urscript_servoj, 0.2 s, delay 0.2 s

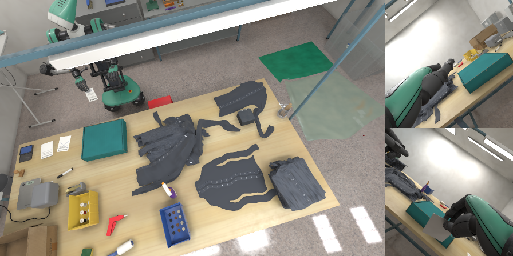R joints 61 41 -68 117 -7 -54 71, 583 -14 227, 65 22 -73, 69 23 69, 0, tips 14 43 124, 21 53 124, 3 53 124, -12 49 121, -27 52 110. L joints 34 71 -32 125 18 -40 59, 571 234 238, 58 -11 -80, -79 14 -59, 0, tips 64 -96 80, 23 -80 105, 5 -84 111, -13 -78 105, -31 -68 91. Torso joints 229. Base. Camera 1828 743 1450, -44 4 -90, 25 97 -8
servoj([1.0655, 0.7074, -1.1870, 2.0472, -0.1301, -0.9364, 1.2456]) # right
rq_move(255) # right
set_thumb([0.014, 0.043, 0.124]) # right
set_index([0.021, 0.053, 0.124]) # right
set_middle([0.003, 0.053, 0.124]) # right
set_ring([-0.012, 0.049, 0.121]) # right
set_little([-0.027, 0.052, 0.110]) # right
servoj([0.5951, 1.2369, -0.5621, 2.1867, 0.3103, -0.6972, 1.0309]) # left
rq_move(255) # left
set_thumb([0.064, -0.096, 0.080]) # left
set_index([0.023, -0.080, 0.105]) # left
set_middle([0.005, -0.084, 0.111]) # left
set_ring([-0.013, -0.078, 0.105]) # left
set_little([-0.031, -0.068, 0.091]) # left
set_torso([0.229])
set_base([0.000, 0.000, 0.0000])

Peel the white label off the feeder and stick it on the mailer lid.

servoj([1.0669, 0.7028, -1.1884, 2.0454, -0.1303, -0.9398, 1.2435]) # right
set_thumb([0.013, 0.054, 0.120]) # right
set_index([0.020, 0.044, 0.121]) # right
set_middle([0.004, 0.047, 0.120]) # right
set_ring([-0.012, 0.050, 0.121]) # right
servoj([0.5915, 1.2416, -0.5600, 2.1851, 0.3110, -0.6908, 1.0343]) # left
set_thumb([0.064, -0.095, 0.080]) # left
set_base([0.000, -0.054, 0.0003])
